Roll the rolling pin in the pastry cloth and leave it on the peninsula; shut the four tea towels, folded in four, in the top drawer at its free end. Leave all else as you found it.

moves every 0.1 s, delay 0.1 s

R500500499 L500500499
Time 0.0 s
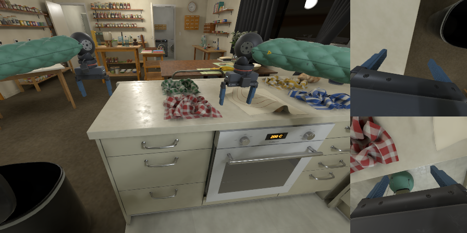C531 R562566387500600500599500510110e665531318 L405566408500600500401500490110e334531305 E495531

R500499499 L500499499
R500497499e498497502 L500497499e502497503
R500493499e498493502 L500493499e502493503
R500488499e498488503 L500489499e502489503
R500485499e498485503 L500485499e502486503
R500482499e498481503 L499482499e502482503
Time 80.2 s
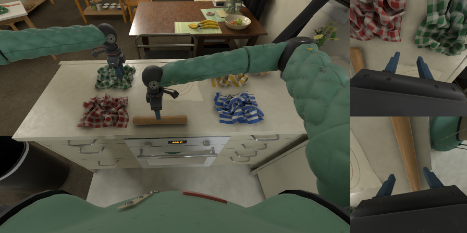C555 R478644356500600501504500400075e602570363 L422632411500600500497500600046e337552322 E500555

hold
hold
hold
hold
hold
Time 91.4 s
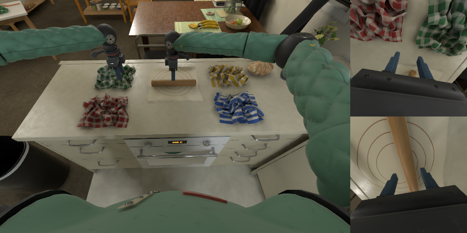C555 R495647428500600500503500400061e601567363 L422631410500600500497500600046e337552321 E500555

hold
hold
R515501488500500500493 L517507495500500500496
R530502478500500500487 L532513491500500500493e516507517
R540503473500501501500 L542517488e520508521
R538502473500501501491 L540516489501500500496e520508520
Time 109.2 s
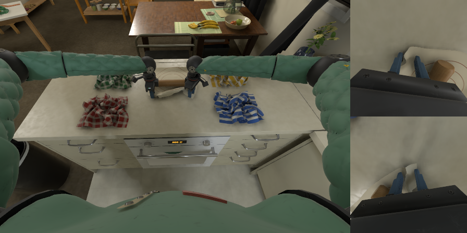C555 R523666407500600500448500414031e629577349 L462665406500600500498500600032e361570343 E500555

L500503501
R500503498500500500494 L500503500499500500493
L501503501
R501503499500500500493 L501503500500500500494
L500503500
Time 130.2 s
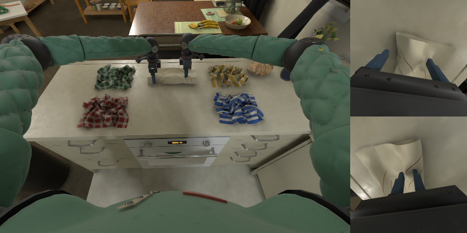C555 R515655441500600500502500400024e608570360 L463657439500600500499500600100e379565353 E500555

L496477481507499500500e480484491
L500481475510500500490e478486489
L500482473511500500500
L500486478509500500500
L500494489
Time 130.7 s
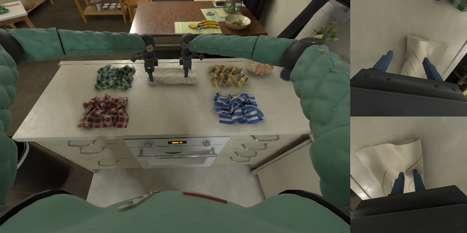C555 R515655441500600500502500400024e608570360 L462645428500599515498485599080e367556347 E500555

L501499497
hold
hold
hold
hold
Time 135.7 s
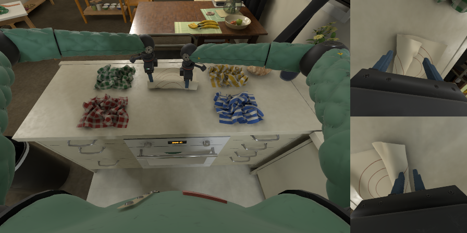C555 R516656417500600500502500400024e621570355 L462644427500599517498483599080e364555346 E500555

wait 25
R501493498500500500511 L510505499502502501497
R502488498501500500526 L518509500504504501497
R503490502505502500500 L518511499504505501500
R502497506509503500530 L512511498504504500500
R501500509511504500500 L509512497503503499500
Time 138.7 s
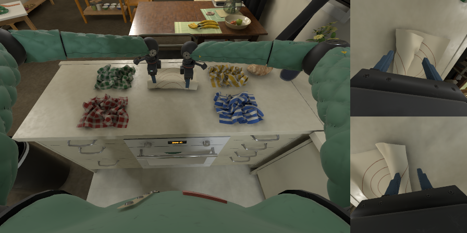C555 R516652418500600505500505400060e623568354 L467648428500598521503479598077e368558348 E500555

R500501509512504500514 L507511498503503499500
R501501509513505499500 L508511498503503499500e509505505
R501501509512504499500 L508510498e509504505
R501500505507502500500 L505506498501501500500
R500500501
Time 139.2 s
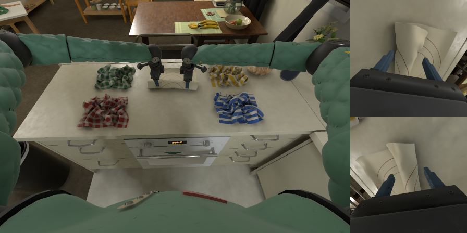C555 R517652423502597525493525403078e624567353 L471653427502597525507475596077e370560349 E500555

hold
hold
R500502499 L500502499
R500504500 L500504500
R500506501 L500505501
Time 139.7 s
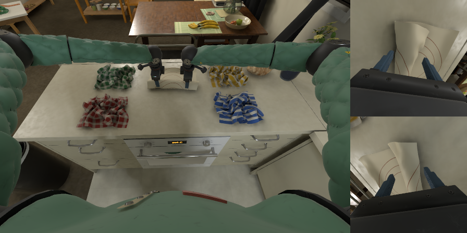C555 R517653423502597525493525404078e624568353 L472654427502597526508474596077e370560349 E500555

R500506501 L500505501
R500506500 L500505500
R500506500501501500500 L500505500
R501506500 L500505500
R501506500 L500505500
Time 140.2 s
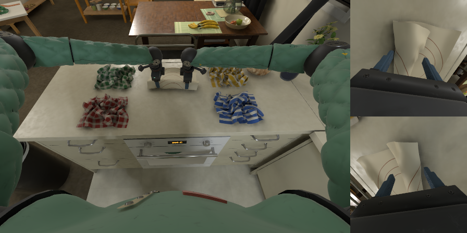C555 R516656424502597526492526404078e623569353 L471656428502597526508474596077e370561349 E500555

R500506500 L500506500
R500506501 L500506500
R500506501 L500505500
R500505501 L500504501
R500506500 L501505501
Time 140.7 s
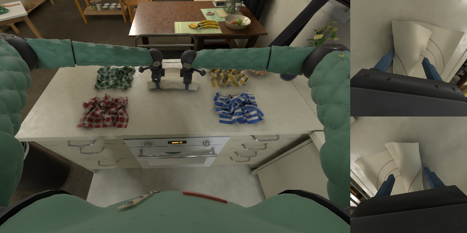C555 R517659425502597526492526404078e622571353 L471659428502597526508474596077e371563349 E500555

R500506500 L501505500
R500506500 L500505500
R501506501 L500505500
R501505500 L500504500
hold
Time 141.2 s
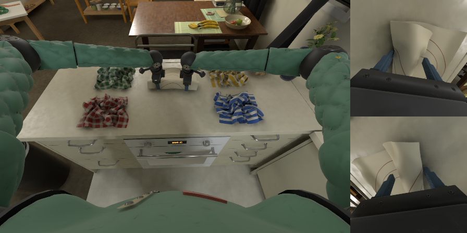C555 R517662426502597526492526404078e622573353 L471662429502597526508474596077e372564350 E500555

hold
hold
R500500499500500500491 L501500499501500499492
R500500499500500500481 L501501499501501499482
L500501498500501500500
R500500499500500499482 L500500498500500500483
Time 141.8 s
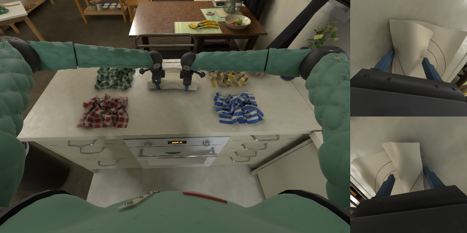C555 R517662426502597526492526404068e622573353 L472662429503596526508474596067e372565349 E500555

hold
hold
R501500499 L500501499
R501500499500500500495 L500501499500500500495
hold
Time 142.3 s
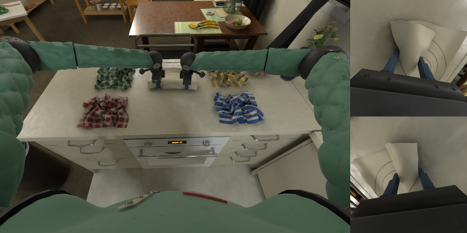C555 R517662426503597526492526404048e621573354 L472662429503596526508474596048e371565349 E500555

hold
hold
R500500499500500500492 L500500499500500500492
hold
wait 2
R501500500494500501500 L500501500494500501500
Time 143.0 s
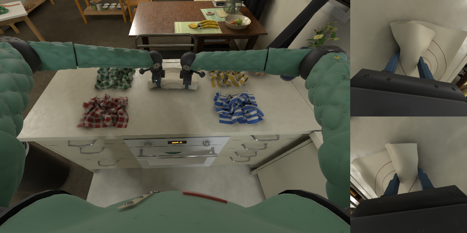C555 R517662426503597526492526404048e621573354 L472662429503597526508474596047e371565349 E500555

R501500500488500502500 L500501501488500502500
R501500501485500502500 L500501502485500503500
R500500501485500501500e484501508 L499501501484500502500e523501511
R500500501484500501500 L499501501484500502500
R500499501484500502500 L499500501485500502500
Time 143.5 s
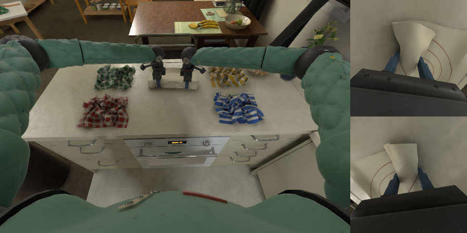C555 R517662426500600507492507401048e618573355 L472662430501600506508494599047e378565353 E500555

R501499501485500502500 L500500501485500502500
R501499501485500501500 L500500501485500502500
R501499501485500501500 L500500501485500502500
R500499501485500501500 L499500501485500502500
R500498500485500501500 L500499501485500502500
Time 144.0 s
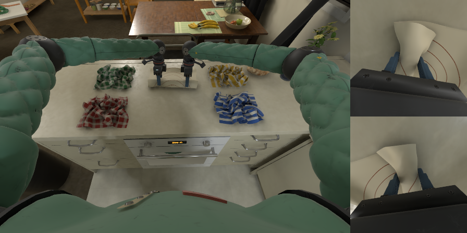C555 R517662427498598479492478403048e610576358 L472662431498598478508522597047e388568357 E500555

R500498500485500501500 L500499501485500502500
R501499501485500501500 L500499501485500502500e538510510
R500499501486499502500 L500499501486500502500
R500498500491499501500 L500498500
L500500499497500501500
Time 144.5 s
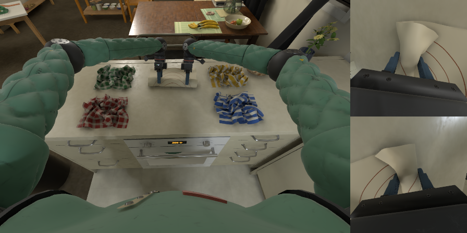C555 R517662428496588453493453412048e599580361 L472662432496588453507548588048e402573361 E500555

hold
L500500498
hold
hold
L500500500500500500490
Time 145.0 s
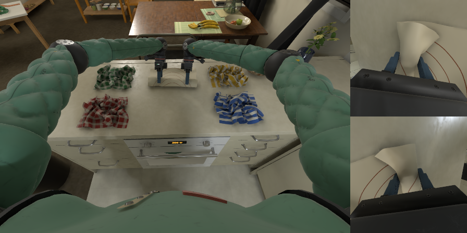C555 R517662428496587450493450414048e597581361 L472662432496587450507550586048e404573361 E500555

L500499499502500500510
L500499498504499500507
L499498498505499500500
L499497498506500500504
L500492502509500500500
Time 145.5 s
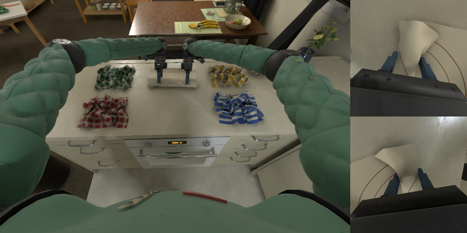C555 R517662428496587451493450413048e597580361 L472661432496589454507546588054e401572361 E500555

L501484505511500499511
L501480506513500498500e486484498
L499481505514500498504e485483498
L495488502515500499500
L490495498517500499504
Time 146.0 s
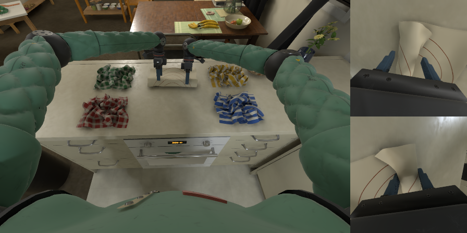C555 R517661428496587451493450413048e597580361 L472653434498597475507525597070e389562358 E500555

L488501495517500498500
L488501495517500498504
L489500495518500498500
L489499495518500498504e474493487
L488500495518500498500e477495488
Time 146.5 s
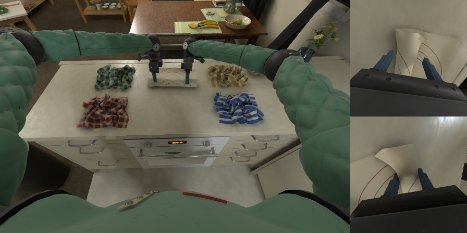C555 R517661428496587451493450413048e597580361 L467653433500600504508496600078e375560352 E500555

L490499496517500499500
L494500496511500499500
hold
hold
hold
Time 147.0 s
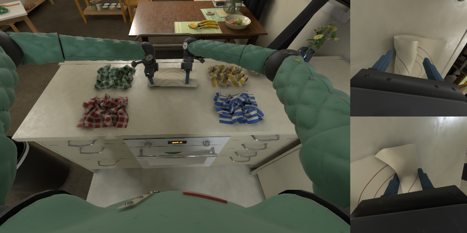C555 R517661429496587451493450413048e597580361 L462652432502596527507473596082e366557346 E500555

hold
hold
hold
L501499498
hold
hold
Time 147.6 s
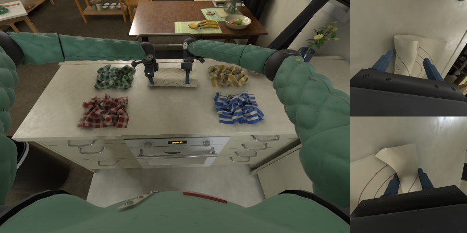C555 R517661428496587451493450413048e597580361 L463652431502596526507474596082e366557346 E500555

hold
L500502500
L501504500
L501505500
L501505500
L500506500
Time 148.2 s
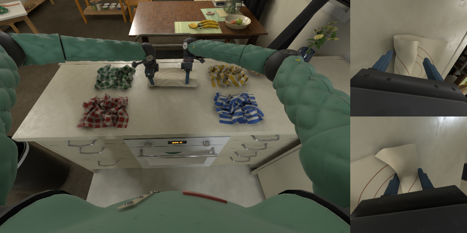C555 R517661428496587451493450413048e597580361 L463653432502596526507474596082e366558346 E500555

L501506500
L501506501
L500505501
L500505501
L500506501
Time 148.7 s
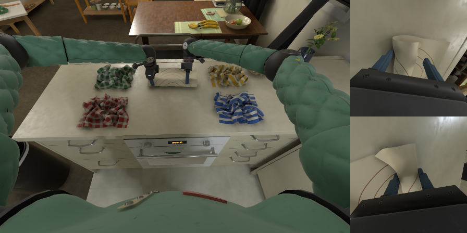C555 R517661428496587451493450413048e597580361 L463656433502597526507474596082e367560347 E500555

L501506500
L501506500
L501505500
L500506500
L501506500
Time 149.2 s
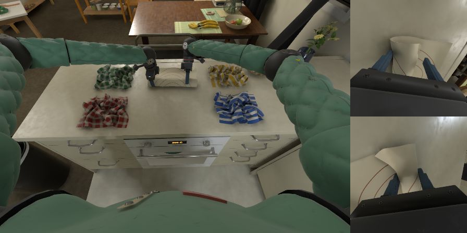C555 R517661428496587451493450413048e597580361 L463659434502596526507474596082e368562347 E500555

L501506501
L501505501500501500500
hold
L500501499500500500500
hold
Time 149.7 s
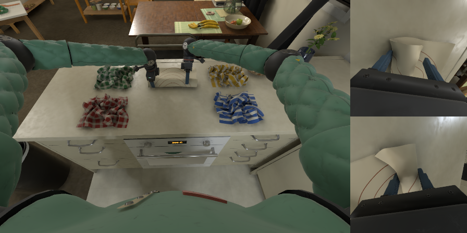C555 R517661428496587451493450413048e597580361 L463662434502597526508474596082e369563347 E500555

hold
hold
L501500499500500500490
L501500499500500500479
hold
L501501499500500500469
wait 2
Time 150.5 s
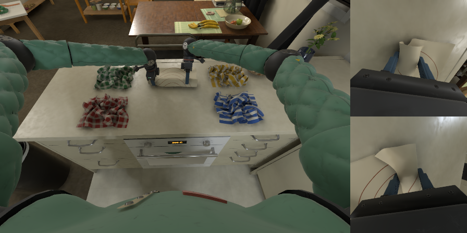C555 R517661429496587451493450413048e597580361 L463662434502597525508474596050e369563347 E500555

L501499499500500500495
hold
hold
L501500499501500500492
hold
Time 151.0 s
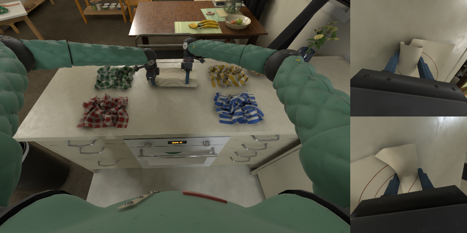C555 R517661428496587451493450413048e597580361 L463662434502597525508475596047e369563348 E500555

hold
hold
R501500498501500500510
R501500498503500500507
R501499498504499500500
R501498499505499500506
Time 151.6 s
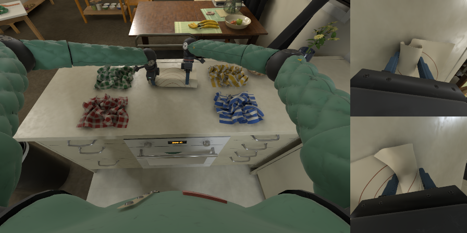C555 R517661428496588453493453412055e599580361 L463662434502597526508474596047e369563347 E500555

R501492502508500500500
R501484505511500499511
R502479507513500499500
R502481505514500499504 L500500499
R504489501515500499500
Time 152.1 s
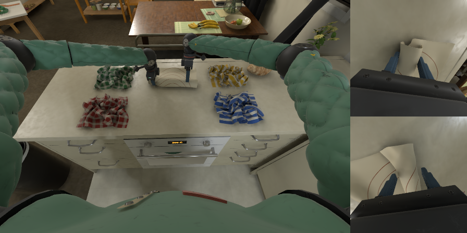C555 R517654431498595470493469405070e605574360 L463662434502597526508474596047e369563348 E500555

R507497496516500498504
R509501494518500498500
R509501493518500499504e524491490
R508500493518500499500
R508500493518500499504
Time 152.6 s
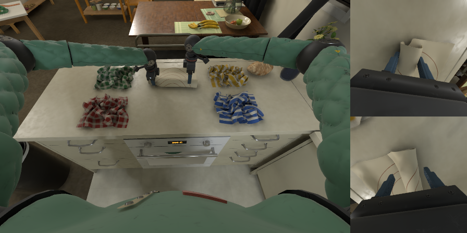C555 R521653429500600500492500400078e618569356 L463662434502597526508474596047e369564348 E500555

R508500493518500499500
R508499494517500498500
R504499496511500499500
R501500498
hold
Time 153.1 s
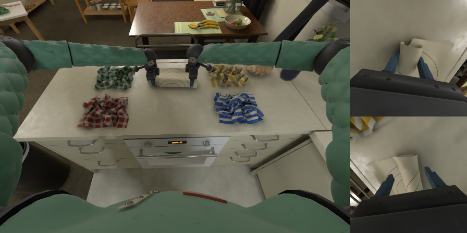C555 R524652427502597526493526404082e628566351 L463662435502597526508474596047e369564348 E500555

hold
hold
R501501499
R501503499
R500505500
R500506500
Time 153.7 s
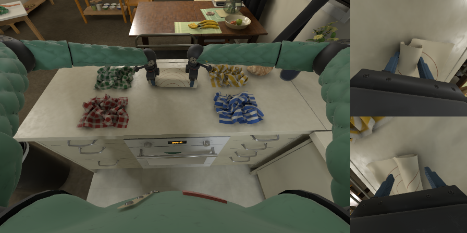C555 R524653427502597525493526404082e628567351 L463662435502597526508474596047e369564348 E500555

R500506501
R500506500
R500506500
R500506500
R500506501
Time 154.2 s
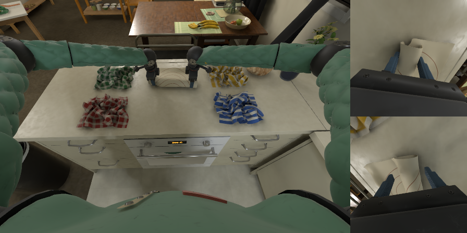C555 R524656428502597525493525404082e627568351 L463662435502597526508474596047e369564348 E500555

R500506501
R500506500
R500506500
R501506500
R501506501
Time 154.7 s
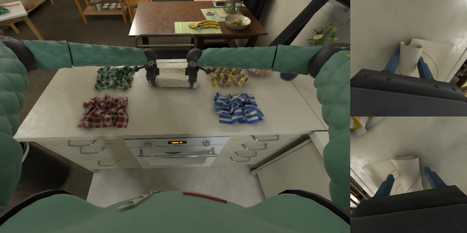C555 R524659429502597525493525404082e626570352 L463662435502597526508474596047e369564348 E500555

R500505501
R500505500
R500504500
hold
R500501499
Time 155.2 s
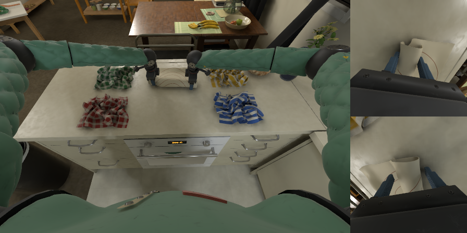C555 R524662429502597525493525404082e626571352 L463662435502597526508474596047e369564348 E500555

hold
hold
R500500499500501499490
R500500499500501499479
hold
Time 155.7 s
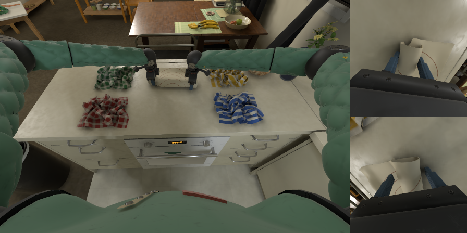C555 R524662430502597525492526404076e625571352 L463662435502597526508474596047e369564348 E500555

R501500499500500500490
hold
R500500500501500500497
R500500500501500500494
hold
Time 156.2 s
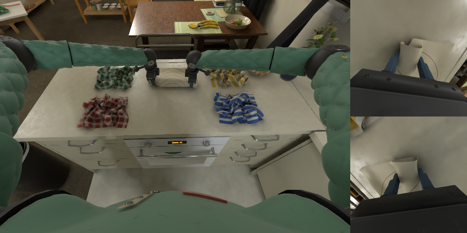C555 R524662430503597526492526404048e625571352 L463662435502597526507474596047e369564348 E500555

R500500499500500500492
hold
hold
hold
R500499500494500501500 L500500500493500500500
R500499501488500502500 L500500501487500500500
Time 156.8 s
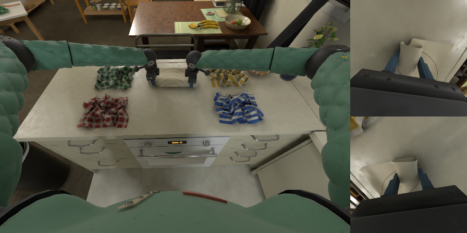C555 R524662430503597526492526404048e625571352 L463662435502597526507474596047e369564348 E500555

R500500502486500502500 L500499501485500501500e520501511
R500500501485500502500 L500500501484500502500
R500499501485500502500e483502508 L501499501484500502500
R500499501485500502500 L500499500485500501500
R499499500485500501500 L500499500485501501500
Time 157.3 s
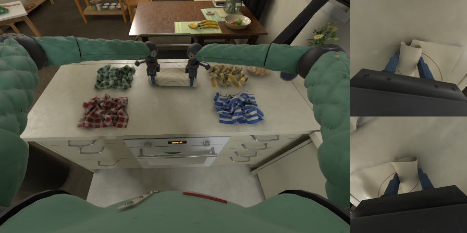C555 R524662431500600500492500400048e619572355 L463662436500600500508500600047e377564352 E500555

R499499500485500501500 L500500501484501501500
R500499501485500502500 L501501501485500502500
R500500501485500502500 L501500501485500502500
R500500501485500502500 L501499501485500502500e537510512
R500499501485500501500 L500498501485500501500
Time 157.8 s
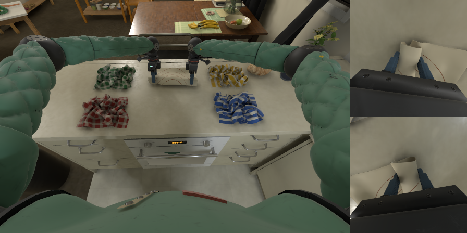C555 R524662432497596473492473404048e610575358 L463662436498596473508527596047e389568357 E500555

R500498501486499502500 L500499501485500501500
R500499500486500502500 L500500500486501501500
R500500500491500501500 L501499500491501501500
R500500499
hold
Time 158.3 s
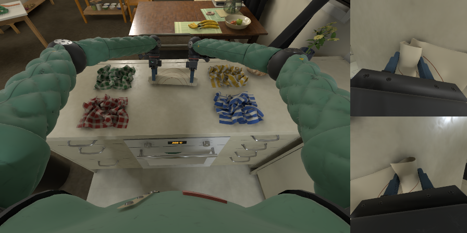C555 R524662432495587450493450414048e599579360 L463662437497586450507550586047e404573361 E500555

hold
L500500498500500500500
hold
R499500500500499500510
R500500499502500500500
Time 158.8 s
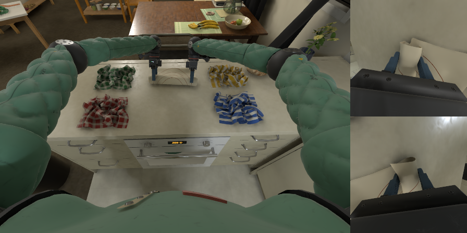C555 R524662432495587450493450414048e599579361 L463662437497587450507550586047e403573361 E500555

R500499498504500500507
R500499498505500500500
R500498499506500500503
R501492502508500499500
R501484505511500499505
